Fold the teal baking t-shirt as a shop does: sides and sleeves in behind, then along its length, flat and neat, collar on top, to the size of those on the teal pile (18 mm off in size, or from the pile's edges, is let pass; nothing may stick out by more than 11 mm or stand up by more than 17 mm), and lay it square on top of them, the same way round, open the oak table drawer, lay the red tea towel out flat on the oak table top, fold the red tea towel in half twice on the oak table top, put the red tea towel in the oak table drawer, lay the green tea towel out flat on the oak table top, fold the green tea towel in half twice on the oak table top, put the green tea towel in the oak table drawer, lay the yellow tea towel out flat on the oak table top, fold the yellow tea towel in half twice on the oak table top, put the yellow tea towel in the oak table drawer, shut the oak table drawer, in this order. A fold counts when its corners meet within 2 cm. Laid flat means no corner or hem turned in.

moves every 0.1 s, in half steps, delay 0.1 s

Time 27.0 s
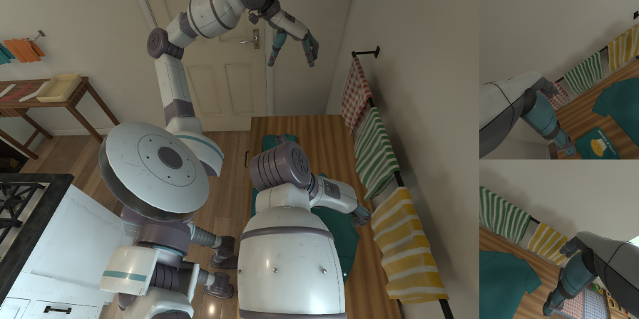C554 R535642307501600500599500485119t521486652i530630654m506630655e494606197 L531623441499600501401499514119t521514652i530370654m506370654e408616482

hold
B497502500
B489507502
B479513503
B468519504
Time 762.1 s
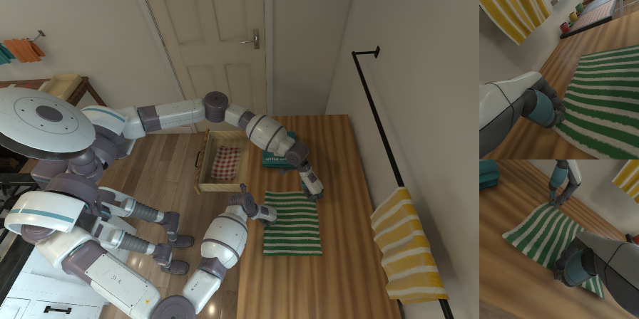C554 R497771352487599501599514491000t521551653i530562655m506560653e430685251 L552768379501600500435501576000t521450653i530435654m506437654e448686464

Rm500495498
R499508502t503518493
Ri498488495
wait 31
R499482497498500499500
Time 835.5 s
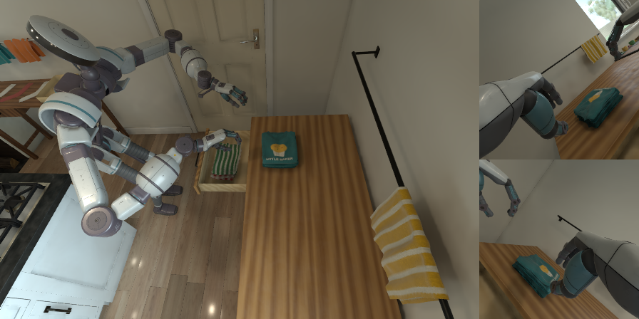C554 R465725436562577515571437531044t521526653i530590655m506591655e336705333 L473725512561575473438565544044t521474653i530410655m506410654e366686636

R529500488498480477500 L527500506500520478500
R528502490495478478500 L527500506504520479500
R527498491494478480500 L527498503504522479500
R525500490491478480500 L526500505506522480500
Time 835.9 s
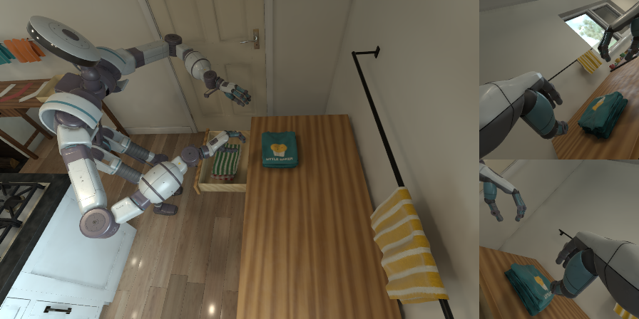C554 R471724435570568522556428542044t521526653i530590655m506591655e335706333 L479725512566567466454572552044t521474653i530410655m506410654e364692636

R525500490491478480500 L525500506506522480500
R525500490491478480500 L525500506504522479500
R524502492491478480500 L523504505506520480500
R524500492491478480500 L525504506506520480500
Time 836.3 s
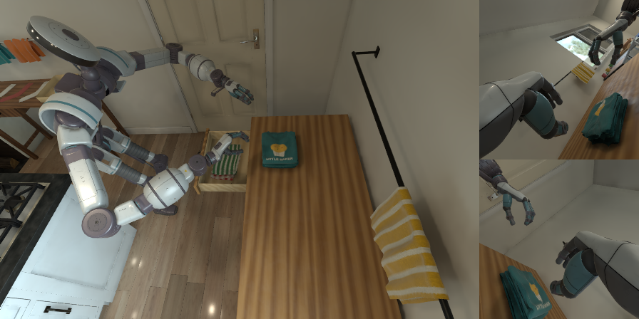C554 R477724433576558531535425556044t521526653i530590655m506591655e336709334 L485724513569557456478575562044t521474653i530410655m506410654e360711630

R524502492491478480500 L526500505506520480500e494592446
R523502491491478480500 L524504503506520480500e501578446
R520502494490480482500 L522502502507518481500
R520502494485482483500 L521504501510516480500
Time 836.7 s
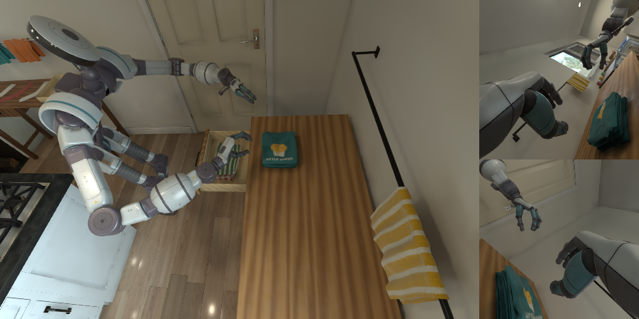C554 R481724431578550539516425565044t521526653i530590655m506591655e339712337 L489724514570550449496574567044t521474653i530410655m506410654e360724622

R521500497483482482500 L521500501513516480500
R521504497483484482500 L520502499516516479500
R519504496483484482500 L522502500516514479500
R519502496482484484500 L522502500515516481500
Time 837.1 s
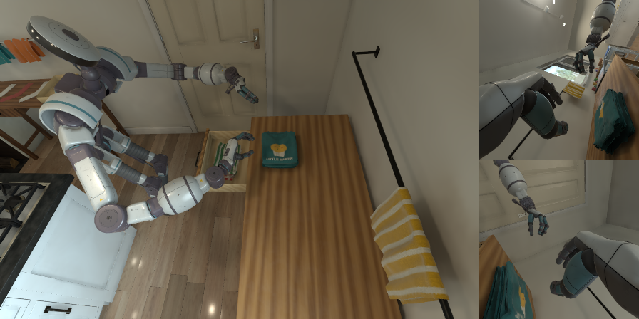C554 R486724431579544543497433574044t521526653i530590655m506591655e344712340 L493725514571544445516566573044t521474653i530410655m506410654e364729615

R519502496480484483500 L521502501515516481500
R519504496480484483500 L519504500515516481500
R517506496482484484500 L519504500515514481500
R517506496483484482500 L519504500515514481500
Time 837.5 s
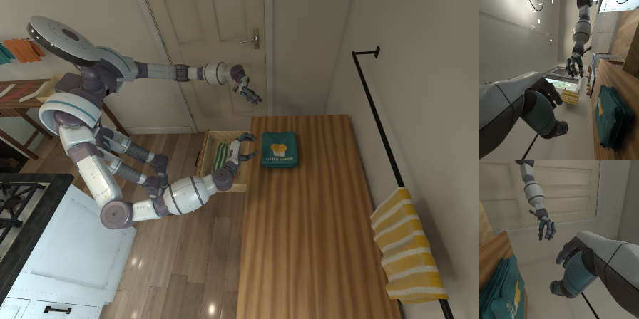C554 R490725430579539547479446581044t521526653i530590655m506591655e351710343 L498725514570539440535554577044t521474653i530410655m506410654e371728610

R517504496483482482500 L519504500517516480500
R516504498480484483500 L517506499517516480500
R516504498482486484500 L516504498514514483500
R513506499485486486500 L514506500513512484500
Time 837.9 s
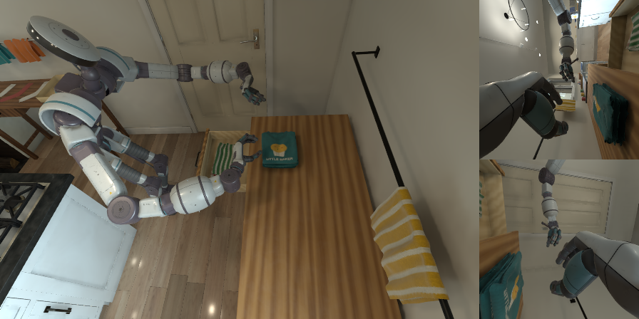C554 R493725429578535552462461584044t521526653i530590655m506591655e357709347 L502726514569535436551539577044t521474653i530410655m506410654e377725605

R510504499488488490500 L512504500510510488500
R507504497490492494500 L508502498508508491500
R503502499493496496500 L504502498505504496500
hold
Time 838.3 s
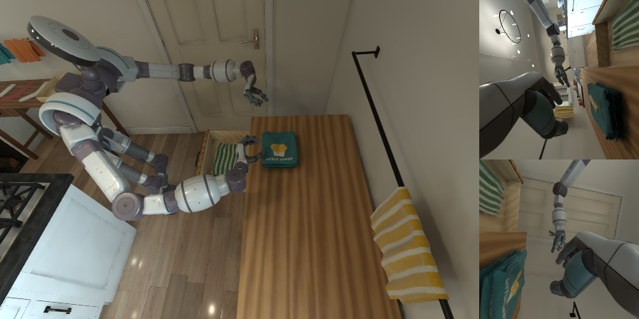C554 R495727429576533556451473583044t521526653i530590655m506591655e362707350 L504727514567533433561527574044t521474653i530410655m506410654e382723602

hold
hold
hold
B501498500
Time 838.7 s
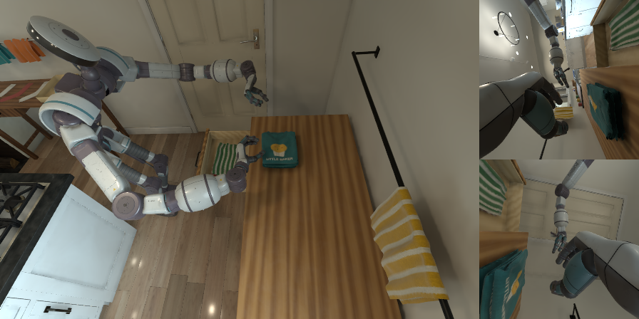C554 R496726429576533556451474583044t521526653i530590655m506591655e362707350 L504727513567533433561527574044t521474653i530410655m506410654e382722601

B505494500
B510488499
B515482499
B519476499
